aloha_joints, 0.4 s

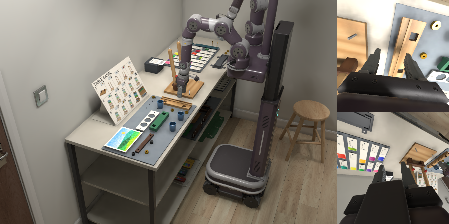R joints 46 -5 46 109 -139 -37 -114, 321 -331 1082, 29 27 -92, -56 83 7, 40. L joints 5 42 34 99 -6 0 1, 402 218 882, 7 1 -100, 0 100 1, 60. Torso joints 828. Base. Camera -353 2124 2112, 34 -76 -56, -91 -41 0
[0.086, 0.738, 0.595, 1.731, -0.101, 0.005, 0.019, 0.63, 0.802, -0.084, 0.800, 1.907, -2.423, -0.641, -1.993, 0.43, 0.828, 0.000, 0.000, 0.000]

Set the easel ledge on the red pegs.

[0.139, 0.812, 0.507, 1.680, 0.005, 0.117, -0.136, 0.63, 0.813, -0.092, 0.792, 1.918, -2.442, -0.636, -1.979, 0.43, 0.828, 0.000, 0.000, 0.000]
